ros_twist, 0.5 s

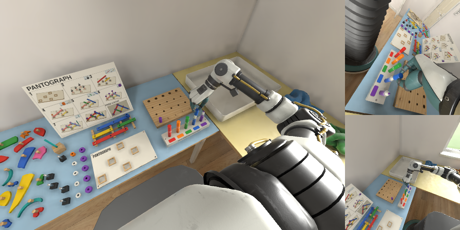R 362 -346 172, 0 -2 -100, 10 99 -2, 6, tips 15 31 124, 16 59 125, 7 45 62, -10 42 56, -22 42 51. Base. Head -29 54. Camera 68 -41 702, 50 -28 -82, -48 -88 1

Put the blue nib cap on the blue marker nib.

twist: {linear: {x: 0.000, y: 0.002, z: -0.055}, angular: {x: -0.01, y: 0.00, z: 0.00}}
gripper: {position: 0.000}
thumb: {thumb_x: -0.001, thumb_y: -0.012, thumb_z: 0.004}
index: {index_x: -0.003, index_y: 0.011, index_z: 0.005}
middle: {middle_x: 0.000, middle_y: 0.000, middle_z: 0.000}
ring: {ring_x: 0.000, ring_y: 0.000, ring_z: 0.000}
little: {little_x: 0.000, little_y: 0.000, little_z: 0.000}
cmd_vel: {linear: {x: 0.000, y: 0.000}, angular: {z: 0.000}}
head: {pan: 0.00, tilt: 0.00}
